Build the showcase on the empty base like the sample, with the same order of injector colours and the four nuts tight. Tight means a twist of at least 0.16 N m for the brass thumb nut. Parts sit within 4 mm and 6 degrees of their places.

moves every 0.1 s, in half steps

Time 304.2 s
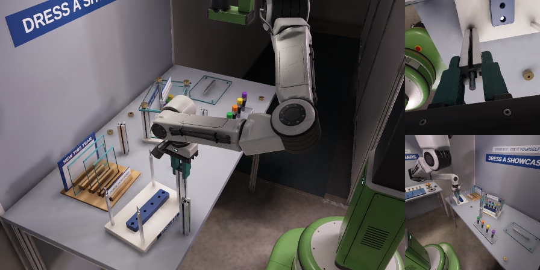C537 R480692449500600500415500553028e547612404

hold
hold
hold
hold
R500494500
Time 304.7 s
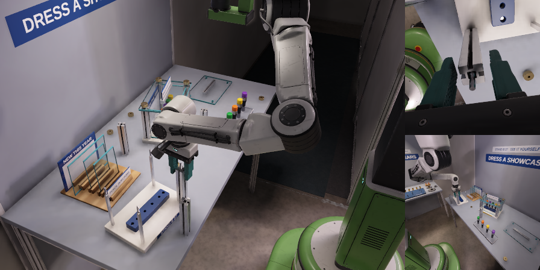C537 R480692449500600500415500553044e547612404

R500470500
R501444502
R503420510
R505414524500498500500
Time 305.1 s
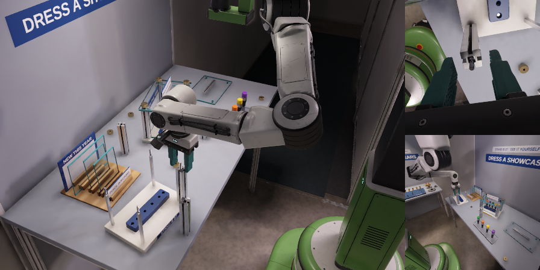C537 R480681449500600500415500553044e547606403

R512442557500496500500
R517478587500494500500
R520498606500492500500
R521504608499492498500
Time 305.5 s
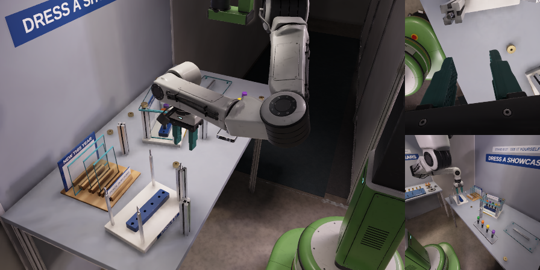C537 R484674466499600500413500549044e538608404

R522504605499492498500
R522504605500492500500
R520504606500492500500
R520504606500494500500
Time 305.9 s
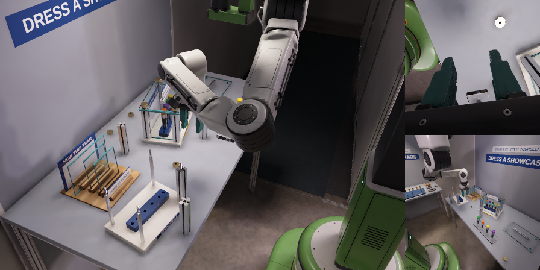C537 R488675488500600499410500544044e521618413

R520504606502494499500e408540566
R522504605502492499500e397522572
R522504605500492500500e389508582
R522504605500492500500e389500593
